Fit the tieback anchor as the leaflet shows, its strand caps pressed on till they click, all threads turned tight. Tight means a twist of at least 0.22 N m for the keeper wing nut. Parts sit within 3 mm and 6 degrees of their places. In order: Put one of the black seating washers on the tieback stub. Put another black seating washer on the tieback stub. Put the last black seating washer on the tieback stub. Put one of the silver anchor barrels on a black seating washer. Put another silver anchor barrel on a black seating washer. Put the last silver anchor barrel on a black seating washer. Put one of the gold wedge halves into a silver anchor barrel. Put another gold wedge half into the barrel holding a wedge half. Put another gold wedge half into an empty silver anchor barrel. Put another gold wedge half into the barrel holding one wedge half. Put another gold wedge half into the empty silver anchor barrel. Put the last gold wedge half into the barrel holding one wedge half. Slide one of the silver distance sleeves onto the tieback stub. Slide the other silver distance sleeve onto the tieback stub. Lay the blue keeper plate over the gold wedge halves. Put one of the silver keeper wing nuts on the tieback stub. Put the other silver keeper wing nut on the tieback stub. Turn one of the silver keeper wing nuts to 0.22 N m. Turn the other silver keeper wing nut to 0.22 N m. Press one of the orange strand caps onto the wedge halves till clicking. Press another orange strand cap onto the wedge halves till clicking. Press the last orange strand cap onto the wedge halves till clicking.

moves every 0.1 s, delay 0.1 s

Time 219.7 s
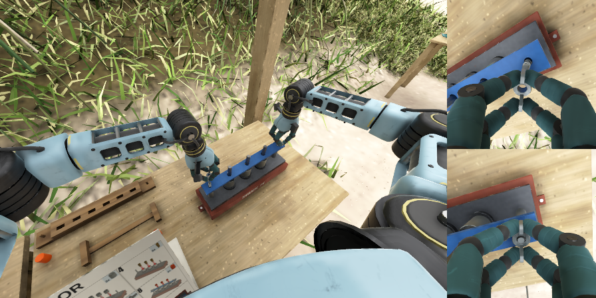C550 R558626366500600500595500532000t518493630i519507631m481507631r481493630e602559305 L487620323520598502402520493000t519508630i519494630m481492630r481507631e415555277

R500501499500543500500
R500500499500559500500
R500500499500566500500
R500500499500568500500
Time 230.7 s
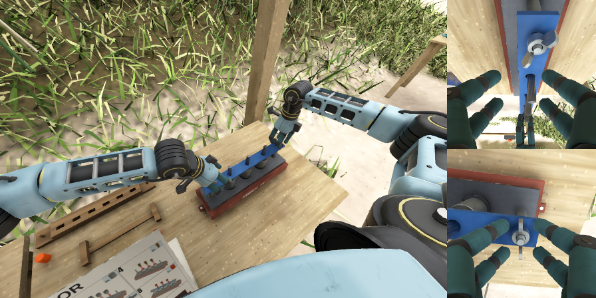C550 R558627366500600499575500567026t518479631i519521631m481521631r481478631e602560304 L496617319544585530444500583043t519530631i519470631m481470631r481529631e403562269

hold
hold
Rt500505500i500495500m500495500r500506500 L500507499
L501513499
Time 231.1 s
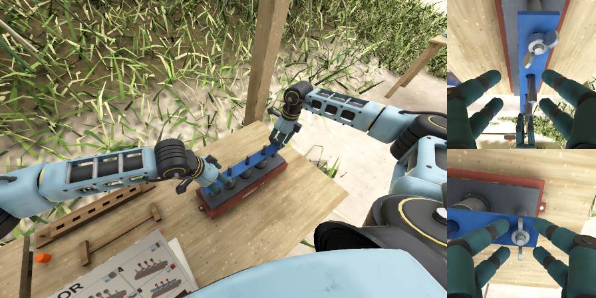C550 R558627366500600500575500566026t518479631i519521631m481521631r481479631e602560304 L496617319544585530444500583043t519530631i519470631m481470631r481529631e403562270

Rt500505500i500495500m500495500r500506500 L502515499
Rt500505500i500495500m500495500r500506500 L503513497e504504502
Rt500505500i500495500m500495500r500506500 L510508490
Rt500505500i500495500m500495500r500506500 L516504481
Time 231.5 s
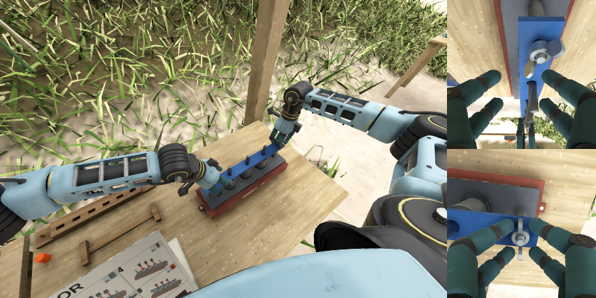C550 R558627366500600499575500566013t518486631i519515631m481515631r481486631e602560304 L497622319544585530444500583043t519530631i519470631m481470631r481529631e405564270

Rt500505500i500495500m500495500r500506500 L510501471
Rt500505500i500495500m500495500r500506500 L495500465
Rt500501500i500495500m500495500r500501499 L477500471
Ri500495500m500495500 L466500484t500497499e471496478
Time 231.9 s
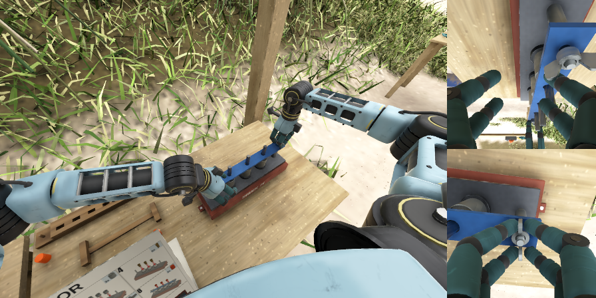C550 R558627366500600499575501566002t518491632i519509631m481509631r481490632e602560304 L499623310544585530444500583046t519532632i519470631m481470631r481529631e402565268

Rt500503499i500498499m500499499r500505498 L464501504t500497499e477493482
Rt500513494i500484492m500486492r500520491 L470501523e488492491
Rt500522488i500471481m500472482r500533481 L487500534
Rt500526483i500463471m500464473r500538472 L506500535t500502500
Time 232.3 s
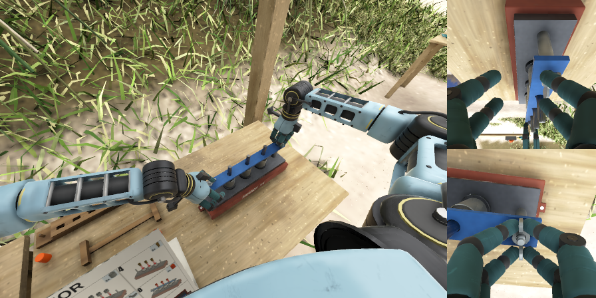C550 R558627366500600499575500566000t518492631i519508631m481507631r481492631e602560305 L489623312544585530444500583040t519527630i519470631m481470631r481529631e397563264

L525499525t500503500
R500499500501501500500 L535499510t499504501
R500499500501506500500t500524485 L535500489t499503501
R500499500501513500500 L526500473
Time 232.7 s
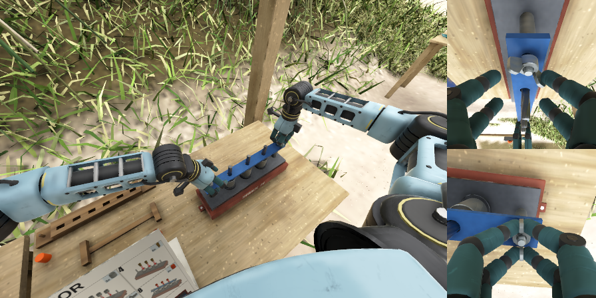C550 R558627366500600500575500566000t518493630i519507631m481507630r481493631e602560304 L496623320544585529444500583044t518530631i519470631m481470631r481529631e405564271

R500499500500518500500 L509500464e496501497
R500499500500520500500 L490500464e482498488
R500499500500521500500 L473500475t501497500e473495481
R500499499501521500500 L464500489t501496500
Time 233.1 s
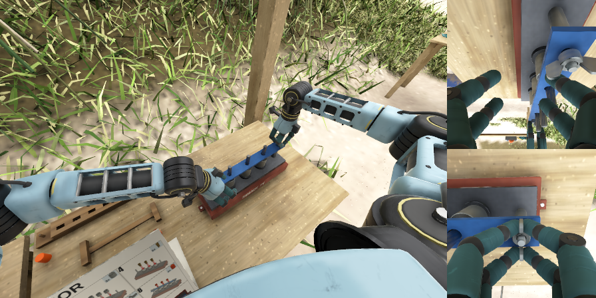C550 R558627366500600499587500550000t518493630i519507631m481507630r481493631e602561305 L498623310544585530444500583047t518533631i519470631m481470631r481529631e401564268

R500499500501521500500 L465501510t501497500
R500499500501521500500 L474501526
R500499500501521500500 L493501535
R500499500500521500500 L511500534
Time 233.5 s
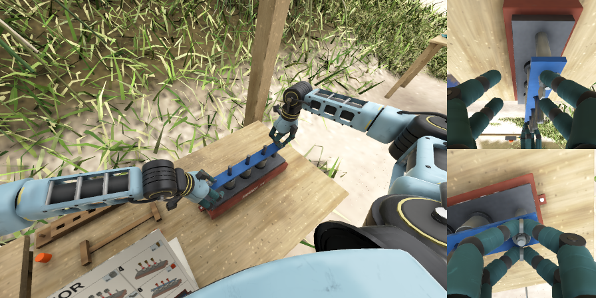C550 R558627366500600500596500527000t518493630i519507631m481507630r481493631e602561305 L488623313544585530444500583041t519527631i519470631m481470631r481529631e397562265

R500499500500520501500 L527500522t500503500e528501522
R500499500500520501500e500497501 L536499506t500504500e528502520
R500499500501521500500 L533499485e519502513
R500499500501521500500 L523500470e508502505
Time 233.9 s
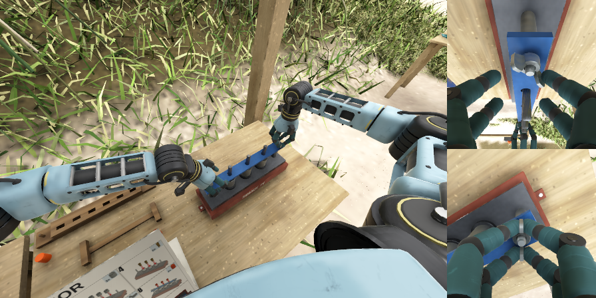C550 R558627366500600499600500504000t518493630i519507631m481507630r481493631e602560305 L497624320544585529444500583045t519531631i519470631m481470631r481529631e406563271

R500499500501521500500 L503500463
R500499500501521500500 L486500465t500498500
R500499500501521500500 L471500478t500496500
R500499500501521500500 L463501494t500495500
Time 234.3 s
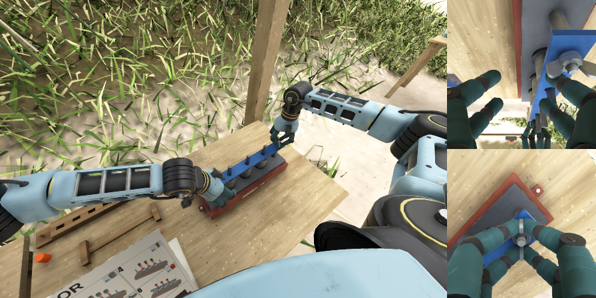C550 R558627366500600499598500480000t518493630i519507631m481507630r481493631e602560305 L498623309544585530444500583046t518532631i519470631m481470631r481529631e401563268

R500499500500520500500 L466502514
R500499500500520500500 L477501530e494494496
R500499500500521500500 L498500536e512496511
R501499500501521500500 L516499533t500502500e524498520
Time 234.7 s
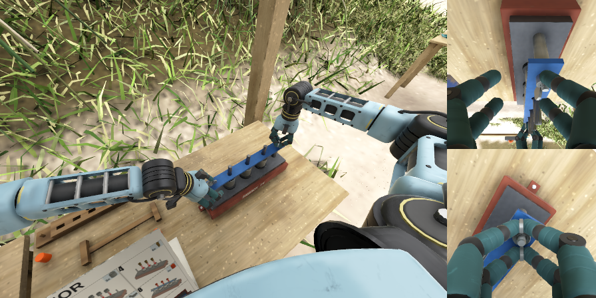C550 R558627366500600499590500457000t518493630i519507631m481507630r481493631e602560305 L488624314544585530444500583040t519526631i519470631m481470631r481530631e398562266

R501499500501521500500 L530499518t500504500
R501499500501519500500i500464471m500464472r500536473 L536500500
R500499500500514500500 L531500480t500503500
L519500467
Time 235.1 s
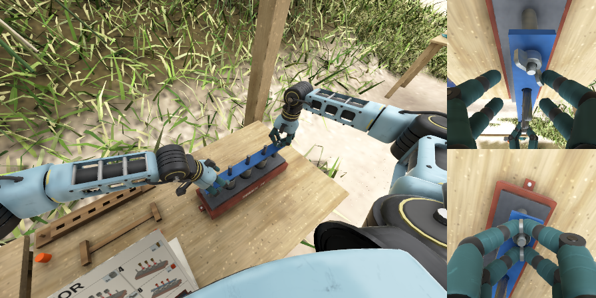C550 R558627366500600500578500438000t518493630i519507631m481507630r481493631e602560305 L498624319544585529444500583045t519531631i519470631m481470631r481530631e406562272

L499500463
L481500467t500497500e475498483
L468500482t500495500e471495479
L463501499e474493480
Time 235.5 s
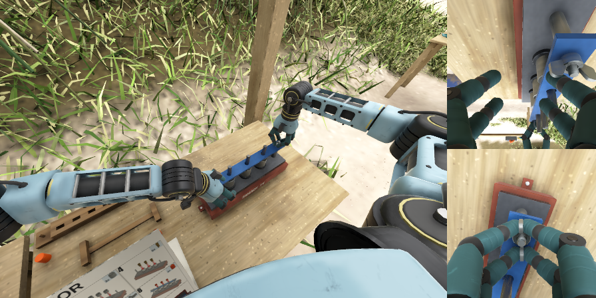C550 R557627366499600499576500435000t518493630i519507631m481507631r481493631e602560305 L497624309544585530444500583046t518532631i519470631m481470631r481529631e400562267

L472502518t500497500e487494490
L485501529
Rr500535474 L496500524t500501500
Lt500503501
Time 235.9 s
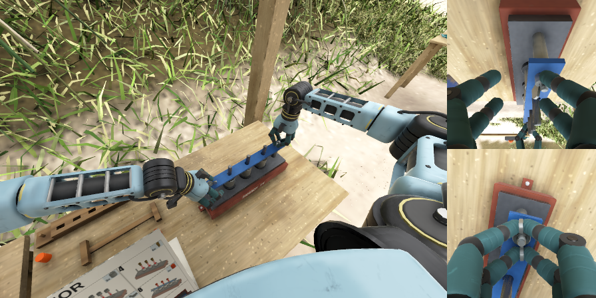C550 R558627366500600499576500434000t518493630i519507631m481507630r481493631e602560305 L489624314544585529444500583039t518526631i519470631m481470631r481530631e398561266

Lt500505501
L500499501t500505501
hold
Lt500504500
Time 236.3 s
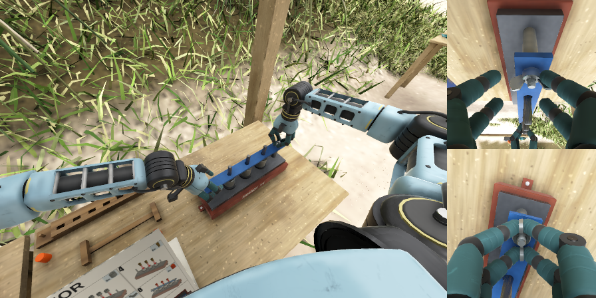C550 R558627366500600499576500434000t518493630i519507631m481507630r481493631e602560305 L489624316544585530444500583042t519528631i519470631m481470631r481530631e398561266

hold
Lt500501500m500501500r500499500
R500499500501513500500 L500495500500503501500t500496500i500504500m500505500r500496500
R500499500501533500500 L499486501499507502500t500495500
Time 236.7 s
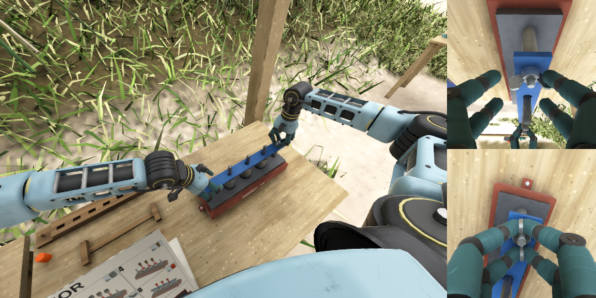C550 R558627366500600499575500434000t518493630i519507631m481507631r481493631e602560305 L489624316544585530444500583044t519530631i519470631m481470631r481529631e398561266

R500499500501550500500 L499483502497517506500t500495500i500504500m500505500r500496500
R500499499500559500500 L499488503495529511500t500495500i500504500m500505500r500496500
R501499499500550500500t501524486m500463471r500534476 L500495503495540515500t500495500i500504500m500504500r500496500
R500499499500531500500 L500499503496545518500i500504500m500503500r500496500
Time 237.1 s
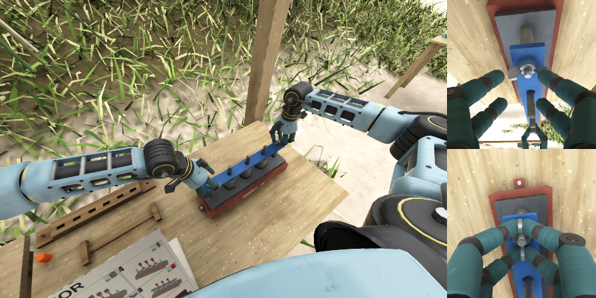C550 R558627366500600500530500405000t518492631i519505630m481509631r481495630e602561305 L489620317541590517463499593033t519524631i519475631m481477631r481524631e403557270

Rt501526485i500467473m500461470r500531478 L500500502498546518500m500503500
R500499499 L500501501500547519500t499492498i500511497m500512497r500488497
L500501500503547519500t499500500i500501500m500500501r500499500
L500502500506547519500i500499501m500498501r500502501
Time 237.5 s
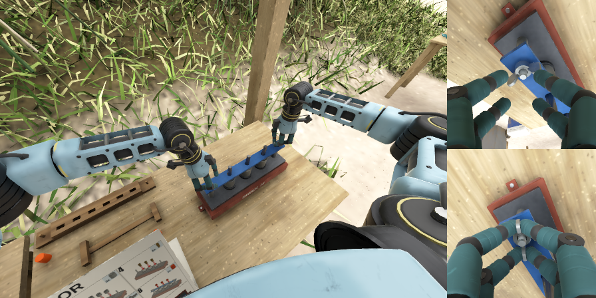C550 R558627366499600500514500401000t518491631i519505630m481510631r481496630e602561304 L488621318524597496517500598019t519517630i519482630m481484630r481517630e415554277

L500503500508543517500t500504501m500495501
L500506500508539514500
L499511500507528510500
L499515500504516505500
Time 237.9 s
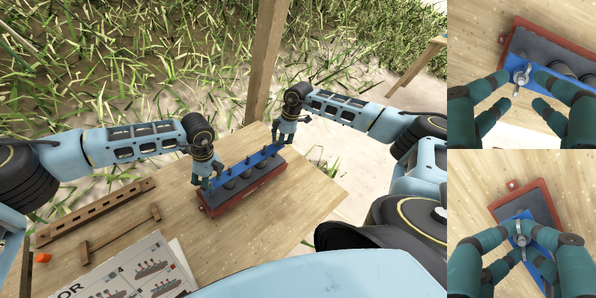C550 R558627366499600500514500401000t518491631i519505630m481510631r481496630e602561304 L488623318503600497562500578026t518521631i519479631m481479631r481521631e423552280

L499514499
Ri500467474m500460469r499529479
hold
L500501498
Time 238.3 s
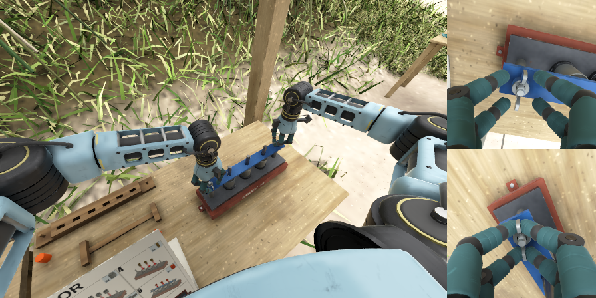C550 R558627366499600500514500401000t518491631i519505630m481510631r481496630e602561304 L487627318500600499569500572026t518521631i519479631m481479631r481521631e424553280

hold
hold
R500498499t501519490i500475483m500469480r500522486 Lt500495500i500505500m500505500r500495500
Rt500506498i500492496m500490496r500507497
Rt500499500i500501500m500501500r500499500 Lt500495500i500505500m500505500r500495500
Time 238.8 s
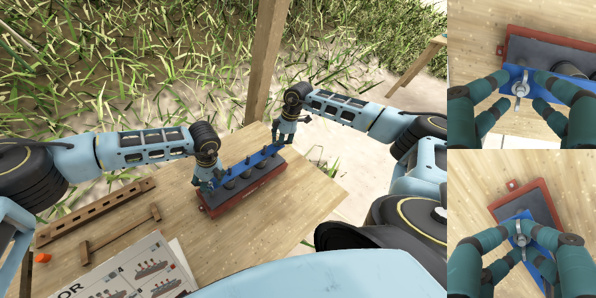C550 R558627366499600500514500401000t518491631i519505630m481510631r481496631e602561304 L488627318500600500569500572021t518518631i519481631m481481631r481519631e424553280

R500496499t500497500i500503500m500503500r500497500 Lt500495500i500505500m500505500r500495500
R500488499t500495500i500506500m500504500r500494500 Lt500495500i500505500m500505500r500495500
R500478498t501491499i500512499m500508499r500486499 Lt500495500i500505500m500505500r500495500
R500469498t501494500i500510500r500489500 Lt500495500i500505500m500499500r500495500
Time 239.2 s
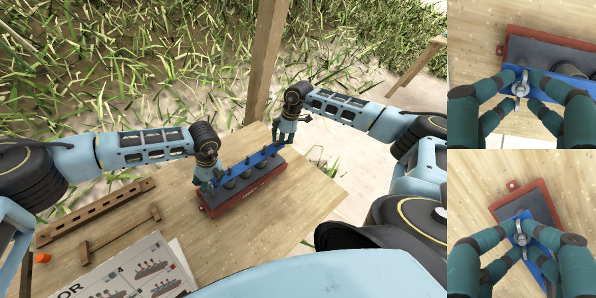C550 R558625366500600500512500401008t517486631i519510631m481515632r481491631e602560304 L488627318500600499569500572009t518512631i519487631m481485631r481513631e423553280

R499466498t501497500m500503500 Lt501500500i500505500r500495500
R499469499i500502501m500499500 Lt500501500i500505500r500495500
R499476499 Li500505500r500495500
R499485498m500499500 Lt500494498i500506497m500508497r500493497
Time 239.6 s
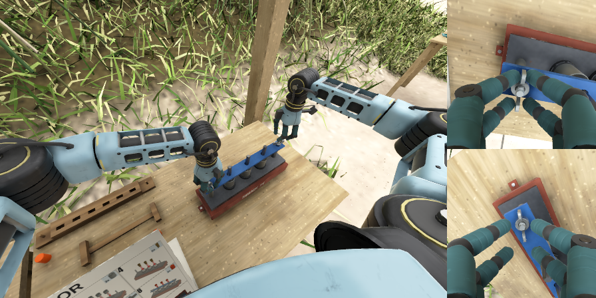C550 R558615366500600500512500401020t519481631i519518631m481519631r481482631e603558304 L487627318500600499569500572004t519512632i519492631m481484631r481508631e423553280

Lt500484492i500520488m500523489r500480488
Lt500476486i500531477m500534479r500470477
R500499499 Lt500475484i500534473m500535476r500468474
Lt500476485m500534477r500469475
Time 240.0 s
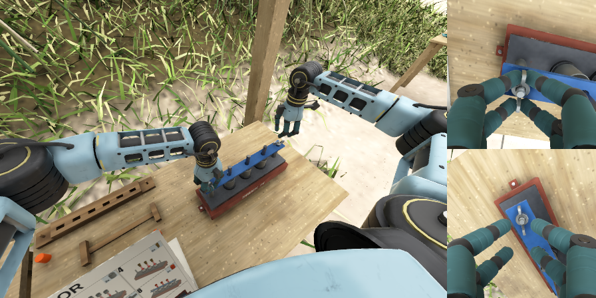C550 R558612366500600500512500401020t519481631i519518631m481518631r481482631e603557304 L487627318500600499569500572000t518508630i519494630m481489630r481503629e423553280

L499498499501503500500t500476486r500469476
L499498499501519500500
L499498499500538500500
L499498499500552500500
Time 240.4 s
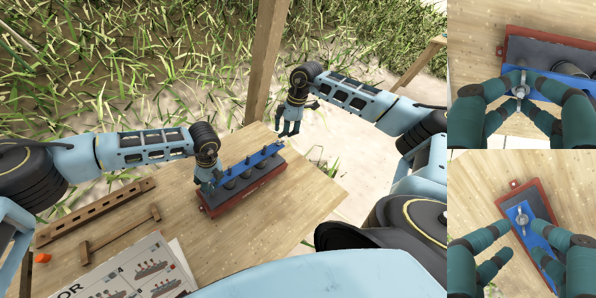C550 R558612366500600500512500401020t519481631i519518631m481518631r481482631e603557304 L487627318500600500577500564000t518508630i519494630m481489630r481503629e423553280

L499498499500557500500
L499498499501559500500
L500498499501559500500
L500498500500559500500
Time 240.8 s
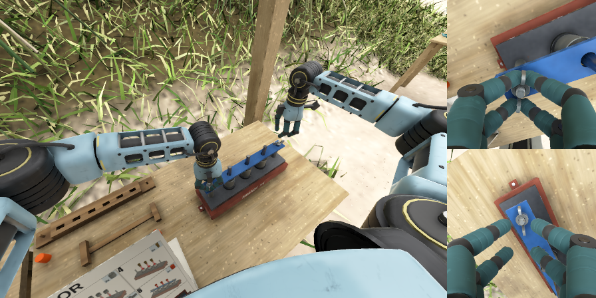C550 R558612366500600500512500401020t519481631i519518631m481518631r481482631e603558304 L487627318500600500600500503000t518508630i519494630m481489630r481503629e423554280

L500498500500559500500
L500498500500559499500
L500498500500556499500
L500498500500540499500
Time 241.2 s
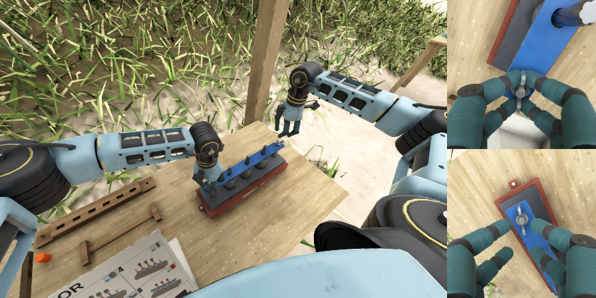C550 R558612366500600500512500401020t519481631i519518631m481518631r481482631e603558304 L487627318499600499579500438000t518508630i519494630m481490630r481503629e424554280

L500498500501522500500
hold
hold
hold
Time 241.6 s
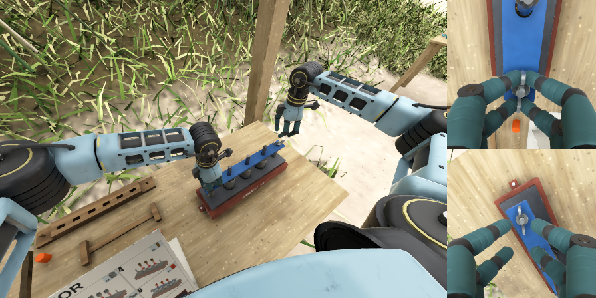C550 R558612366500600500512500401020t519481631i519518631m481518631r481482631e603558304 L487627318499600500559500419000t518508630i519494630m481490630r481504629e423554280

hold
L501498500500518499500
L501498500500537499500
L501498500500552499500
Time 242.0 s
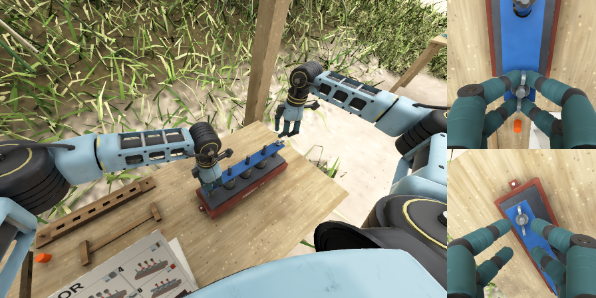C550 R558612366500600500512500401020t519481631i519518631m481518631r481482631e603558304 L487627318499600500550500414000t518508630i519494630m481490630r481504629e423554280

L501498500500554500500
L501498500500539500500
L501498500500521500500
hold
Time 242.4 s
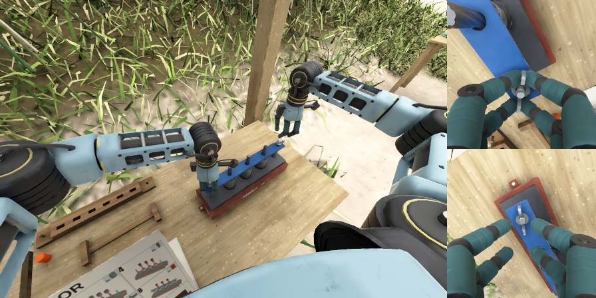C550 R558612366500600500512500401020t519481631i519518631m481518631r481482631e603558304 L487627318499600500499500400000t518508630i519494630m481490630r481504629e424554280

hold
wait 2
Lt500488494i500519489m500518491r500482490
L501497500t500499500i500499500m500501500r500501500
Lt500502500i500498500m500498500r500502500
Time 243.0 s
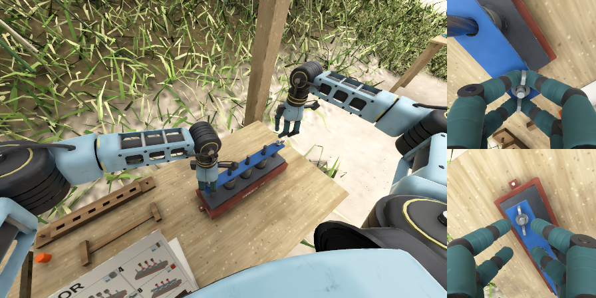C550 R558612366500600500512500401020t519481631i519518631m481518631r481482631e603558304 L487627318499600500495500400000t518509630i519494630m481489630r481504630e424554280

L501496499500499499500t500503500i500496500m500496500r500503500
L501488499500496499500t500510500i500487500m500489500r500513500
L500480499500490500500t500511500r500515500
L499482498500476500500t500508500m500495501r500512500
